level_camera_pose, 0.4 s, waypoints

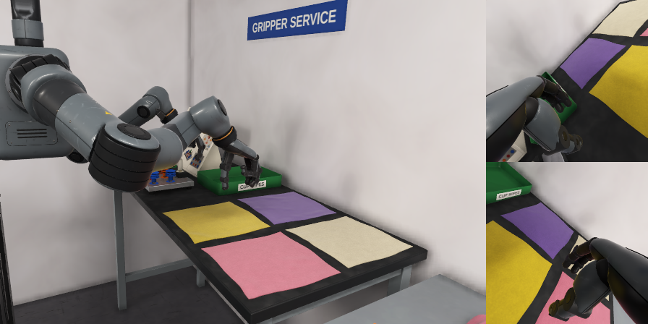R 0 293 967, -1 100 1, 83 0 55, 62, tips 17 5 124, 27 83 125, 6 83 125, -13 40 67. L -182 289 1248, -1 100 0, -95 0 -32, 52, tips 16 -13 124, 27 -81 125, 6 -81 125, -13 -41 67. Base. Camera 452, 1 24 97, 100 -4 0
R500573492499600501583500555062t500500500i500500500m500500500r500500500 L454572562499600500405500468052t500500500i500500500m500500500r500500500 B500500500

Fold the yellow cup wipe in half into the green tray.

R498581496499600501579500561050t500510500i500496500m500495499r500500499 L463578551500600500406500467052i500500499m500500499
